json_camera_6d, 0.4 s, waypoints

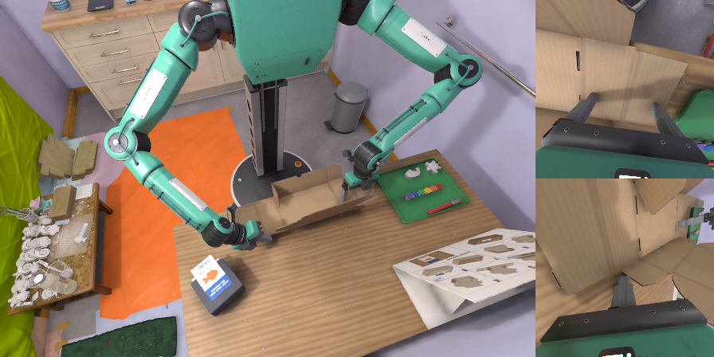R 0 208 901, 71 25 66, 65 -60 -47, 0. L 341 58 998, 7 64 77, 95 -29 15, 100. Base. Camera 896, -3 -54 -84
{"right": {"position": [0.000, 0.208, 0.901], "rotation": [-0.277, -0.759, 0.589, 0.645, -0.601, -0.471], "gripper": 0.000}, "left": {"position": [0.341, 0.058, 0.998], "rotation": [-0.314, -0.715, 0.625, 0.947, -0.287, 0.147], "gripper": 0.100}, "base": [0.000, 0.000, 0.000]}

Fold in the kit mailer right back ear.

{"right": {"position": [0.027, 0.148, 0.926], "rotation": [-0.244, -0.723, 0.646, 0.619, -0.629, -0.470], "gripper": 0.000}, "left": {"position": [0.341, 0.064, 1.008], "rotation": [-0.308, -0.714, 0.629, 0.948, -0.283, 0.143], "gripper": 0.100}, "base": [0.000, 0.000, 0.001]}
